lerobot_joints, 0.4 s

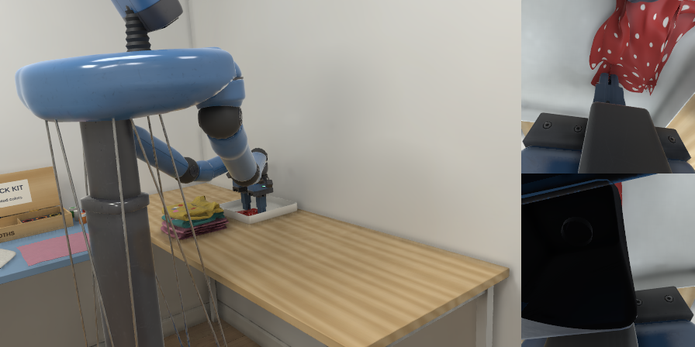R joints -24 49 46 0 -95 -43, 644 40 820, 1 1 -100, 93 -38 0, 2. L joints -7 47 50 0 -97 -105, 685 141 820, -1 0 -100, -92 38 0, 2. Torso joints 598. Base. Camera -946 -984 1368, 83 53 -20, 52 -85 -7
{"right_j1.pos": -24.3, "right_j2.pos": 49.0, "right_j3.pos": 46.2, "right_j4.pos": 0.1, "right_j5.pos": -94.7, "right_j6.pos": -43.3, "right_grip.pos": 2, "left_j1.pos": -7.0, "left_j2.pos": 47.1, "left_j3.pos": 49.8, "left_j4.pos": 0.3, "left_j5.pos": -97.1, "left_j6.pos": -105.4, "left_grip.pos": 2, "t1.pos": 598.2, "forward.pos": 0.0, "left.pos": 0.0, "turn_left.pos": 0.0}

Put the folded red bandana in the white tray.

{"right_j1.pos": -24.4, "right_j2.pos": 48.9, "right_j3.pos": 45.9, "right_j4.pos": 0.2, "right_j5.pos": -94.3, "right_j6.pos": -43.3, "right_grip.pos": 0, "left_j1.pos": -6.9, "left_j2.pos": 47.2, "left_j3.pos": 49.1, "left_j4.pos": 0.2, "left_j5.pos": -96.8, "left_j6.pos": -105.4, "left_grip.pos": 0, "t1.pos": 598.2, "forward.pos": 0.0, "left.pos": -0.1, "turn_left.pos": 0.0}
